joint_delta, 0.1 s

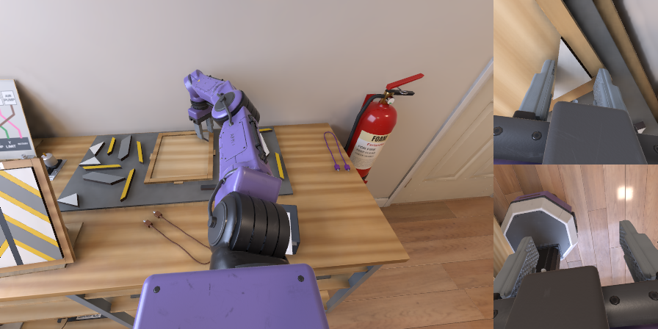R joints 169 -16 -18 130 40 -55 -19, 377 -312 146, 0 0 -100, 0 -100 0, 94. L joints 150 83 -117 36 87 -92 47, -63 841 33, 0 0 -100, 69 73 0, 46. Torso joints 635. Base. Head 86 45. Camera 56 81 593, 5 71 -71, 100 -7 0

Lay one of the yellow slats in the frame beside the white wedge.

L499488495510506490501500 B500500500
